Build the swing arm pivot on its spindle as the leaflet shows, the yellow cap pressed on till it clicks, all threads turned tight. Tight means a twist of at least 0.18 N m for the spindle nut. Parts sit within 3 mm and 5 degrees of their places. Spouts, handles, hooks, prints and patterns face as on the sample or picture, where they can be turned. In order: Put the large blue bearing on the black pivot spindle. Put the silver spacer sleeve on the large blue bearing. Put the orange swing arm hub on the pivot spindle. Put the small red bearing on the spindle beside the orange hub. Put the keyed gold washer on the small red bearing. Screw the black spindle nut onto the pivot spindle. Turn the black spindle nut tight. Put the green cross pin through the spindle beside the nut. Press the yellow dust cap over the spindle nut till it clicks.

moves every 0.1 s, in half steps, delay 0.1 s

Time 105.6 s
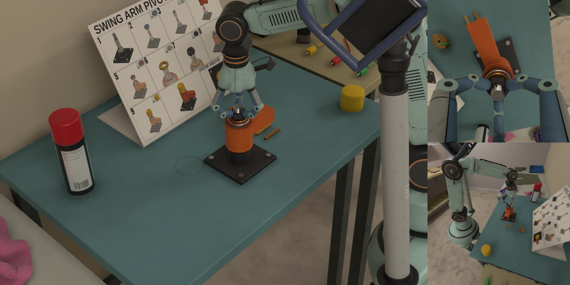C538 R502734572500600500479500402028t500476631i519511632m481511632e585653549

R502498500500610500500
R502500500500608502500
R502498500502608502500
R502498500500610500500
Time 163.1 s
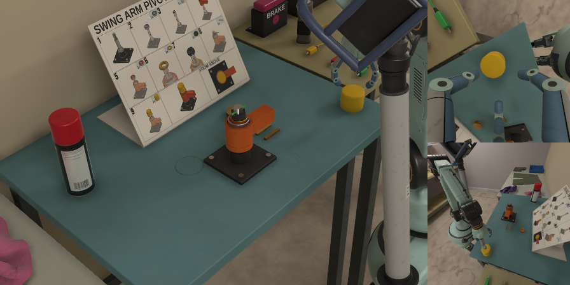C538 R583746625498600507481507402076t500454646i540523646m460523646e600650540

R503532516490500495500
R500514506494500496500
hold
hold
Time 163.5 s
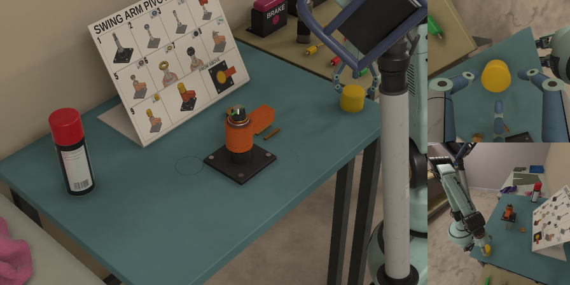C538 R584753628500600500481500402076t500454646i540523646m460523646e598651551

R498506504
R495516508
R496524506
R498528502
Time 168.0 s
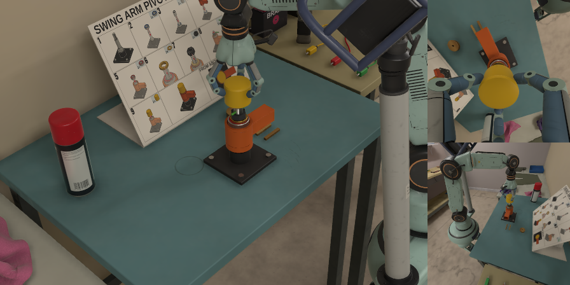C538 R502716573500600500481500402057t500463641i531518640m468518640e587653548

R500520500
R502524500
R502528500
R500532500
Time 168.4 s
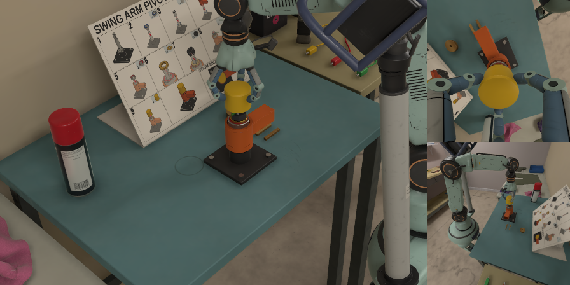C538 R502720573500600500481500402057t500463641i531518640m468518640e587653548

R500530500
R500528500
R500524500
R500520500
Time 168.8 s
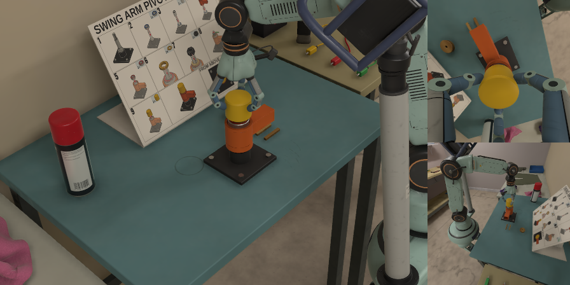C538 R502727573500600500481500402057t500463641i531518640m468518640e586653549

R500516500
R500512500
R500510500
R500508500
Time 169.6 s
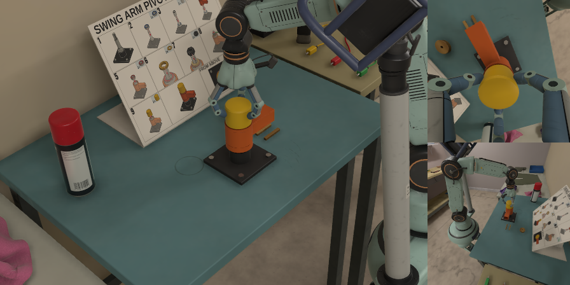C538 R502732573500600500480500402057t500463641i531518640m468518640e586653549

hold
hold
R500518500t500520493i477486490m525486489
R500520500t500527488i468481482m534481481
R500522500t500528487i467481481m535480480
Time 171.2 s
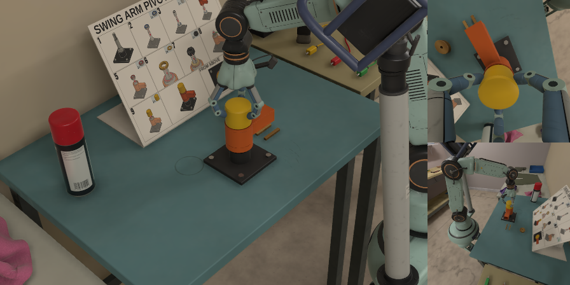C538 R502732573500600500480500402056t500464641i531518639m468518640e586653549

Rt500515494i481489492m519489492
Rt500500499i499500500m501500500
Rt500499502i501501503m499501503
R500498500t500497505i503502506m497502506
Rt500494506i505503506m495503506
Rt500493505i505503505m495503504
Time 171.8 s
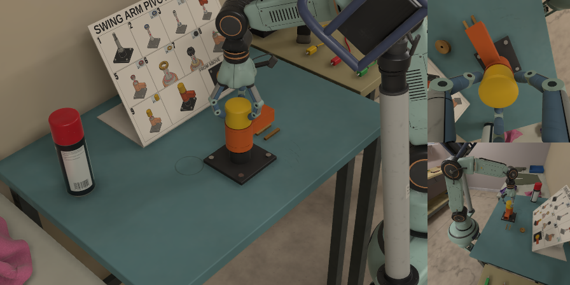C538 R502732573500600500480500402065t500460645i534520644m464521645e586653549

Rt500496501i503502501m498501501
hold
hold
Ri501500500
Rm499500500
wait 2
R500484500
R500466500
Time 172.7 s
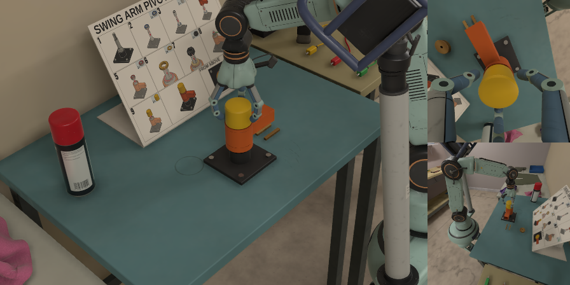C538 R502732573500600500480500402074t500454647i539522647m461522647e586653549

R502448498500500502500
R508436497502500506500
R523426492505500516500
R541426485510500527500
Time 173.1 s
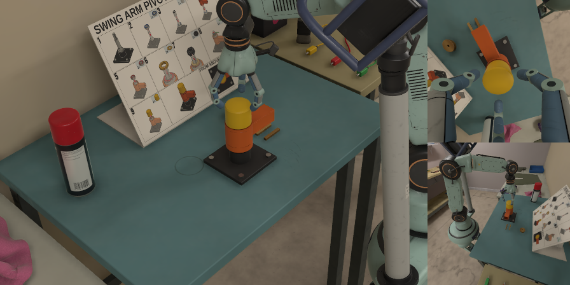C538 R503721572498600501480500402074t500454647i539522647m461522647e589652548

R553434482513500535500
R555444482513500539500
R547456484511500533500
R539464487510500527500
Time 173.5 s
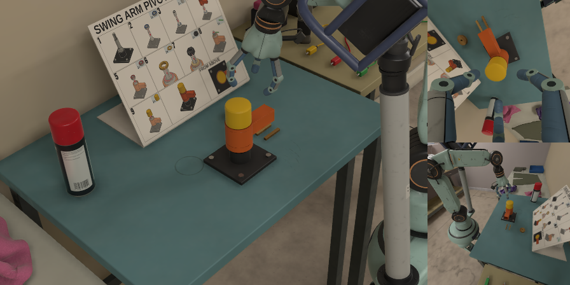C538 R512706569473596509480504402074t500454647i539522647m461522647e614649541

R525474490508500519500
R517482493505500514500
R510490497503500508500
hold
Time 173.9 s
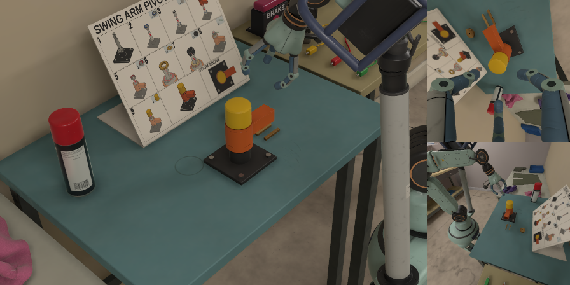C538 R518700567458590515479506402074t500454647i539522647m461522647e630651538

hold
hold
hold
hold
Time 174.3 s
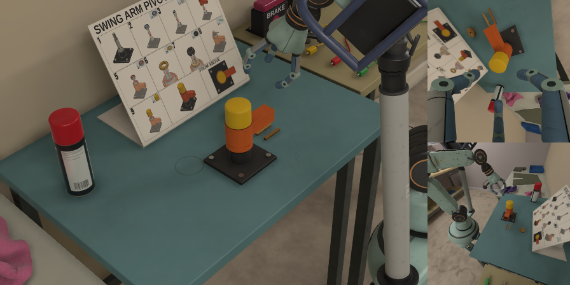C538 R519699567457589515479507403074t500454647i539522647m461522647e631651538

hold
hold
hold
hold
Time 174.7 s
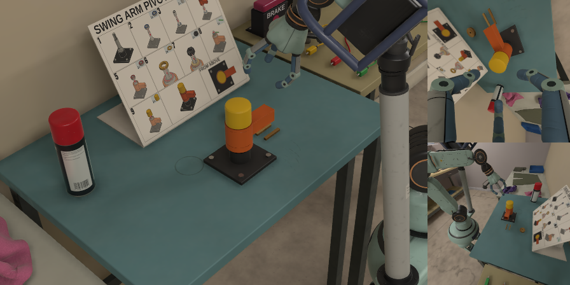C538 R519699567457589515479507402074t500454647i539522647m461522647e631651538

hold
hold
hold
hold
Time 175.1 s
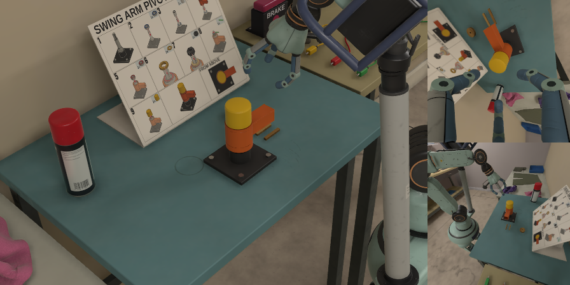C538 R519699567457589515479507402074t500454647i539522647m461522647e631651538

done
